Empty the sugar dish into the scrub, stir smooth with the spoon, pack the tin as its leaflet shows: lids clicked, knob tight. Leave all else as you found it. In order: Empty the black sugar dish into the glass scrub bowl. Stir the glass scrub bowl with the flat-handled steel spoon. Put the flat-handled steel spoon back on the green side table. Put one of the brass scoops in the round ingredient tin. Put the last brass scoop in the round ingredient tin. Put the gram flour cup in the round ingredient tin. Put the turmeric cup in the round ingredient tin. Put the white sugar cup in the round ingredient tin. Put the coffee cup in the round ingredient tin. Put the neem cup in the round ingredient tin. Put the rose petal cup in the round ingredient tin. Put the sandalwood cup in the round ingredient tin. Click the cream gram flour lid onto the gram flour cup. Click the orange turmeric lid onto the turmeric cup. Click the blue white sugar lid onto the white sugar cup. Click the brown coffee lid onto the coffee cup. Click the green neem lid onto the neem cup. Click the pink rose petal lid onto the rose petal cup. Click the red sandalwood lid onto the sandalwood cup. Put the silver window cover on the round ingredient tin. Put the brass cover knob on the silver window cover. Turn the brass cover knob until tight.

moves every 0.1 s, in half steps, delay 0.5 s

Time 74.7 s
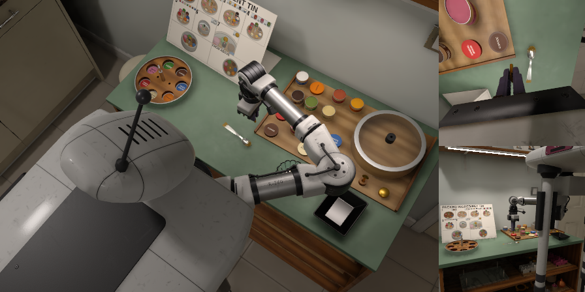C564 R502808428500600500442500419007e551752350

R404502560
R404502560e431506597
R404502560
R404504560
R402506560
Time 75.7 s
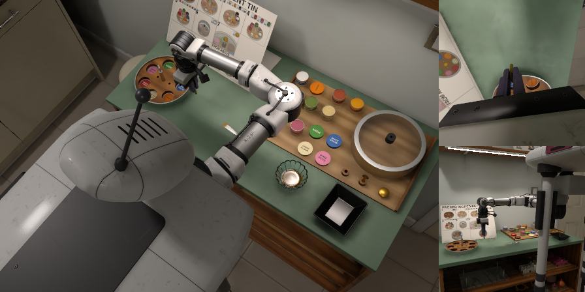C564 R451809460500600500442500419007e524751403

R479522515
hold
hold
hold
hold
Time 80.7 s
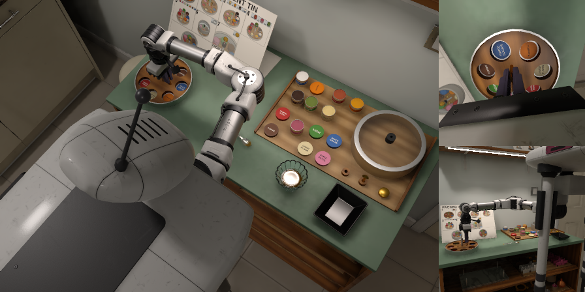C564 R428817475500600501442500419007e500755420

R493508503
hold
R500506500
hold
R500508498
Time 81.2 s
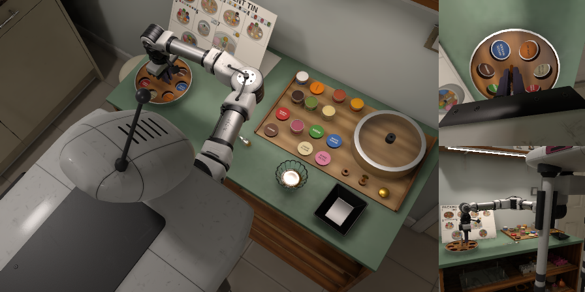C564 R428817475500600500442500419007e499755420

hold
hold
R500508502
R502508502
R501508504
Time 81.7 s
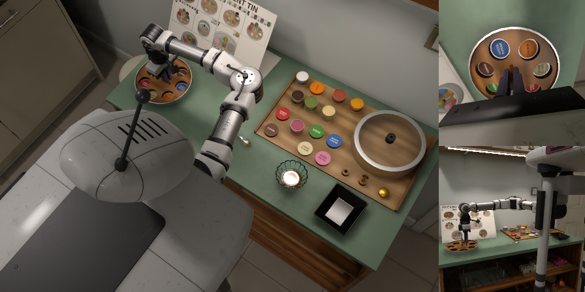C564 R427817476500600500442500419007e499755420

R503508505
R503508505
hold
R504504501
R502506500
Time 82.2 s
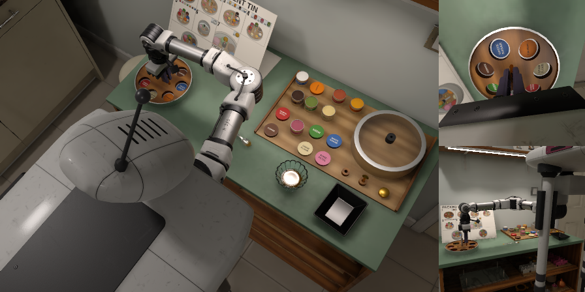C564 R427817476500600500442500419007e499755420

R502508500
R502506500500502500500
R500504500
R500504500500500502500
R500506500
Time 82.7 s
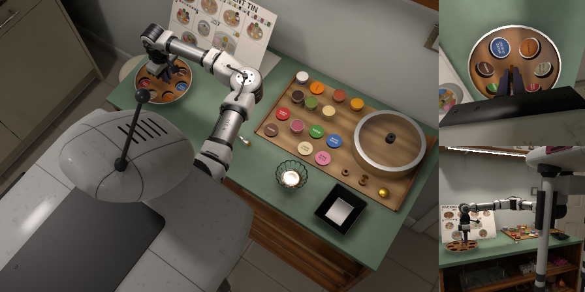C564 R427818476499600500442500419007e499756420

R500508500
R500508500
R500508500
R500508500
R500510500
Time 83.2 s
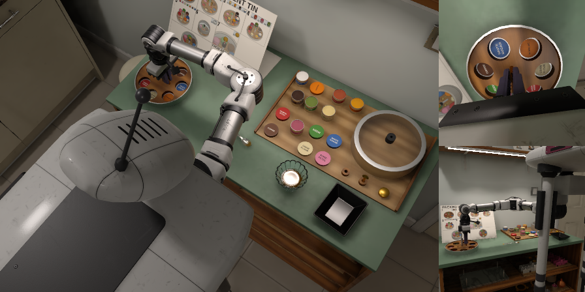C564 R427820476498600500441499419007e499757420

R500512500
hold
hold
hold
R500510500
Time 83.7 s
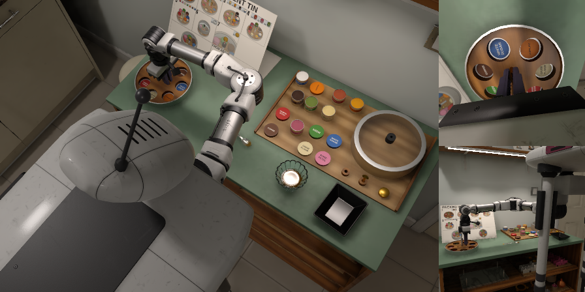C564 R427821476498600500441499419007e499757420

hold
R500502502
hold
hold
R500502500
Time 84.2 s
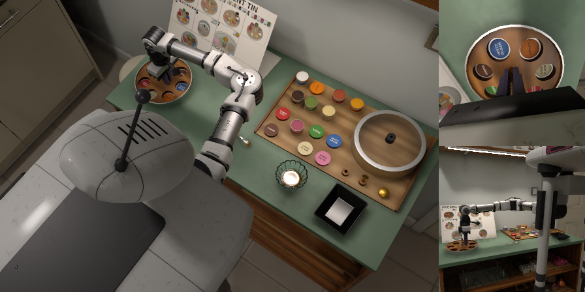C564 R427821476498600500441499419007e499757420

hold
R500502500500500500510
R500502500500500500509
hold
hold
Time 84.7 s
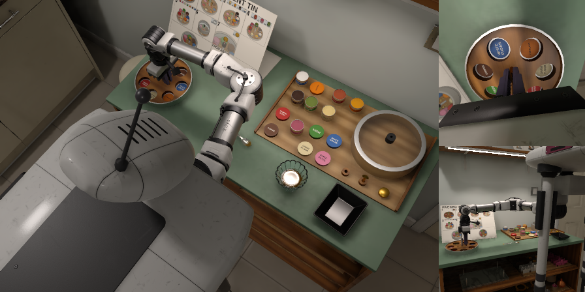C564 R427821476498600500441499419007e499757420

R500498500
R500476500
R500446500
R511422496
R526414488500500500504
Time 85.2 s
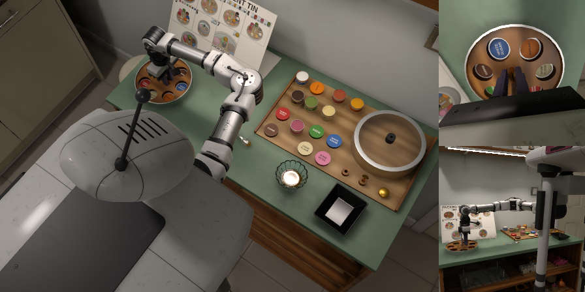C564 R427821476498600500441499419017e499757420

R552426476
R578452463
R594476454
R597490450
R597498450
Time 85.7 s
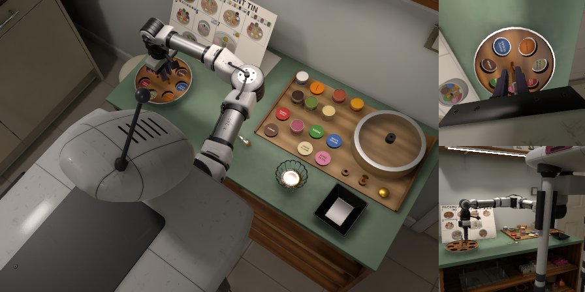C564 R429809476498600500441499419016e500752420

R597500448e578508429
R599500448e572512426
R597500448
R597500448
R595502446
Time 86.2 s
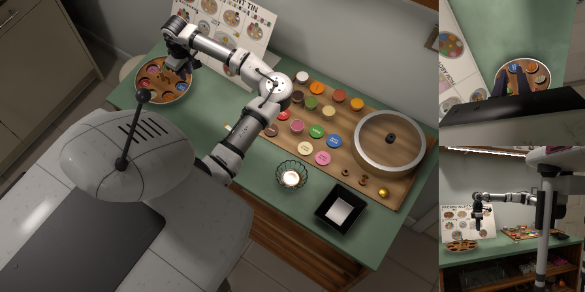C564 R450800465498600501441500419020e518746408

R595500446
R596500444
R596500444
R594500444
R594500444e524510407
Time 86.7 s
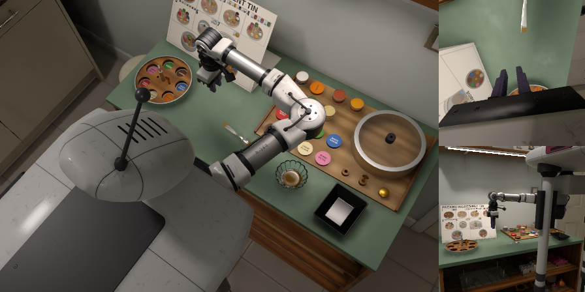C564 R476800451498600501442500419020e537748387

R594500442498500498500e521510402
R594500442e515506403
R592500441e508504406
R592500441e504510406
R592500439
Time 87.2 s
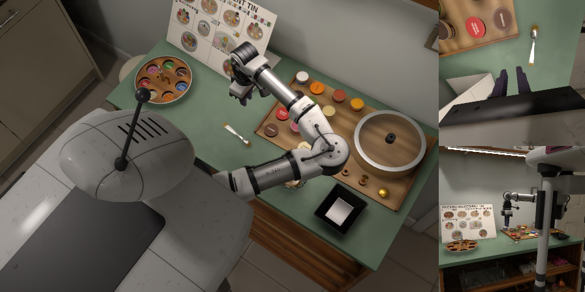C564 R501800436498600501442499419020e549749362

R592500439
R591502437
R591500437
R591500437
R591500437
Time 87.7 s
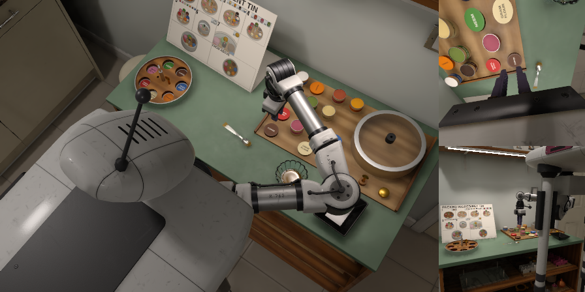C564 R525800420499600501442500419020e552751336

R589500435
R589500435e482506447
R587500434e483510453
R587502434
R587502432
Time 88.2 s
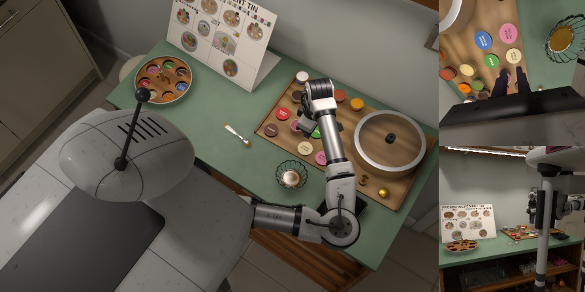C564 R549800403499600500442500419020e549752315

R585510434
R583520436
R564534451
R539544468498500498500
R518536487
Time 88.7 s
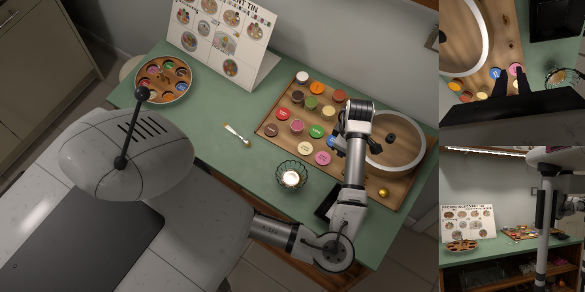C564 R572800386499600501442500419020e544754302

R507518495
hold
hold
R498524500
R498548500e497530495
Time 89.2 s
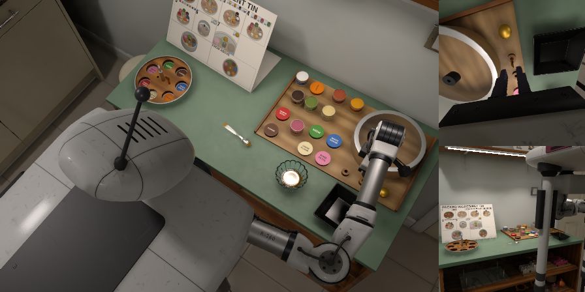C564 R588808373499600500442500419020e542756296

R498560500500498500500e498538500
R498552502
R500530502
hold
R500502500
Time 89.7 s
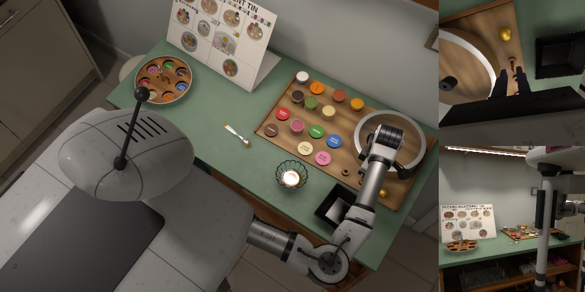C564 R588812372500600500442500419020e541758296

R500500500500500500480
hold
hold
hold
hold
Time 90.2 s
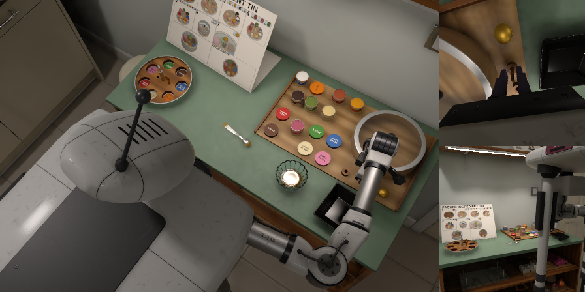C564 R588821372500600500442500418020e541764296

hold
hold
R500500500
hold
hold
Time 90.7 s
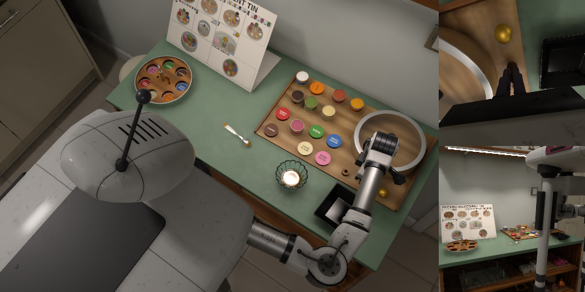C564 R588821372500600500442500418007e541764296

R500464500
R500428500
R496400501
R491392505
R486388510
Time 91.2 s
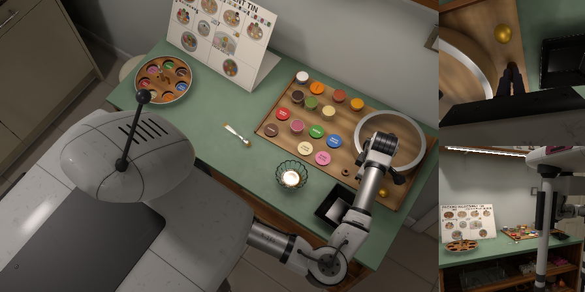C564 R588821372500600500442500418007e541764296

R480390513e497422506
R464396521500502500500e496418512
R451406531e490414511
R433428544e490422515
R419450552e493440519
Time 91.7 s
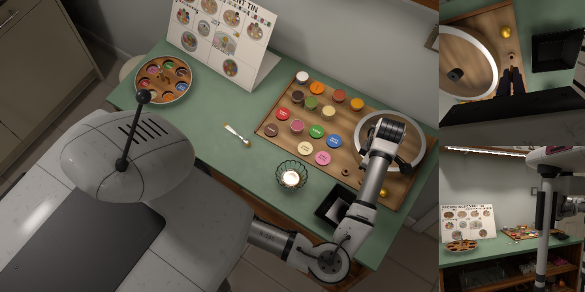C564 R587799373500600500442500418007e542754296

R410474559
R406490560
R404498560
R404500560
R403500562e519498549
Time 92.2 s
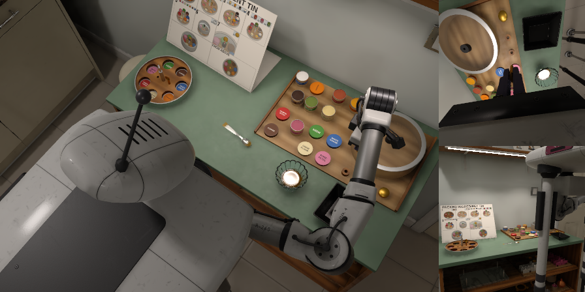C564 R574776381501600500442500419007e540734299

R403500562e519498558
R403500562
R403500562
R403500562
R405500562502500500500
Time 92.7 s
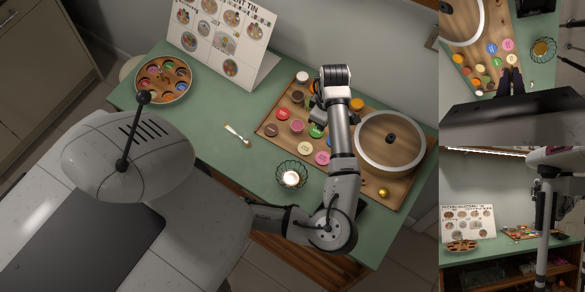C564 R549773397500600500442500419007e542727307

R406500560e508504590
R403500562e507512598
R403500562
R403500562
R403500562e482498604
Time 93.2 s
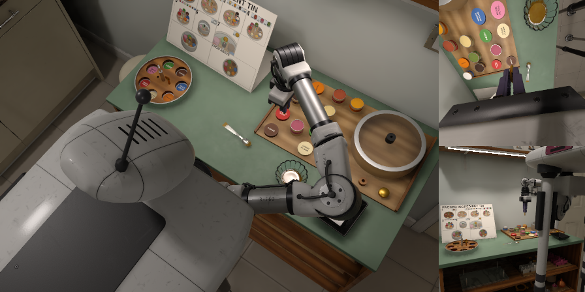C564 R524773414500600500442500419007e545723325

R405500562e476500606
R405500562e471512609
R403500562e465518610
R403500562e453512606
R403500562e443496596
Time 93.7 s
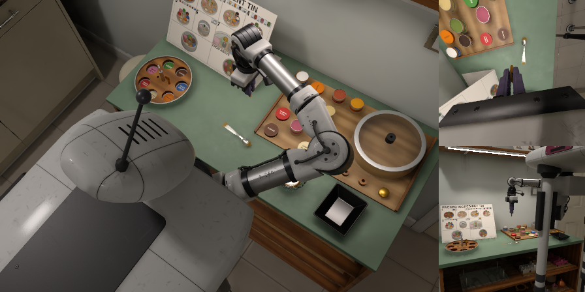C564 R498773431500600500442500419007e545722350

R403500562e436492589
R404500560e430494586
R405500562e427498582
R405500562
R403502562
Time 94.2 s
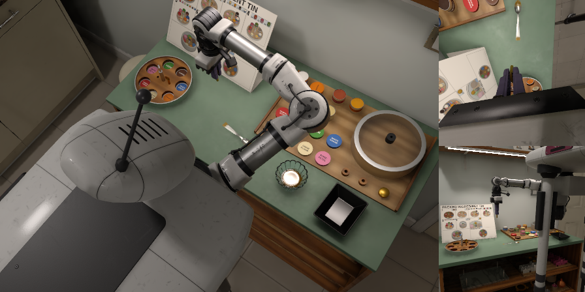C564 R473773447500600500442500419007e536724379

R403502562502502498500
R405510562
R408520561
R417546554
R430570546
